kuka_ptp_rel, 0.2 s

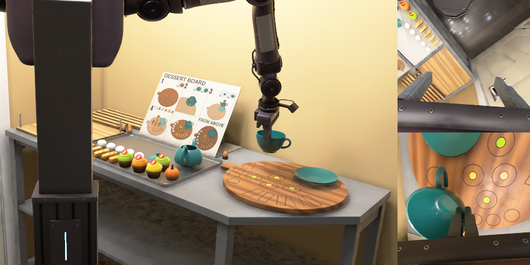R joints 32 106 -94 92 -19 7 27, 214 -649 146, 16 -10 -98, -82 54 -19, 3. L joints 149 19 -138 83 -81 56 134, 512 189 592, 0 0 -100, 0 100 0, 110. Torso joints 909. Base. Camera -1384 -116 665, 94 -17 -29, -16 -99 5

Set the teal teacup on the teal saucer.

R: PTP_REL {A1 -1.44, A2 -1.08, A3 -3.70, A4 -7.40, A5 4.87, A6 6.30, A7 -1.11}
R: GRIP(0.2)
